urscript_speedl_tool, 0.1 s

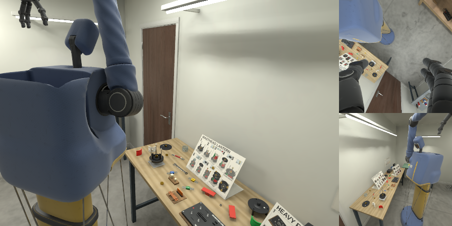R -767 -108 1210, 5 100 -5, -92 7 37, 140, tips 0 -82 177, 15 80 179, -15 80 179. Base. Camera 1780, 1 32 95, 100 -3 0

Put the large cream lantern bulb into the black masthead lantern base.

speedl(in_tool([-0.081, -0.091, 0.123, 0.60, 0.46, 0.51]), a=5)
rq_move(45)
set_thumb([0.000, 0.026, -0.005])
set_index([0.000, -0.047, -0.004])
set_middle([0.000, -0.047, -0.004])
set_base([0.000, 0.000, 0.00])
